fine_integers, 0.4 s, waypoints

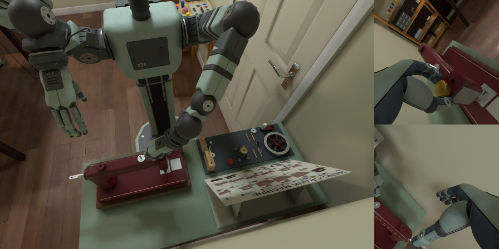R 437 -186 478, 0 0 -100, 100 0 0, 81, tips 13 -10 103, 18 89 104, 3 90 105, -11 90 102. L 473 -35 240, 0 0 -100, 7 100 0, 38, tips 13 -14 104, 20 -65 105, 6 -65 106, -9 -34 55. Base. Camera 750 -7 849, -52 13 -85, 24 97 0
43737,-18583,47817,-22196,-22205,12,8060,1253,-1034,10329,1775,8898,10428,330,8962,10529,-1055,8989,10218,47294,-3484,24008,1169,31389,-31,3814,1258,-1391,10439,2031,-6456,10541,558,-6474,10558,-850,-3372,5531,0,0,0

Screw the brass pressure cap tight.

43736,-18583,47824,-22204,-22211,29,8060,1251,-1032,10330,1776,8896,10428,329,8961,10529,-1056,8988,10219,47238,-3484,24031,1171,31388,-35,2707,1259,-1899,10439,2031,-5956,10541,558,-5777,10559,-853,-3373,5510,-3,16,3
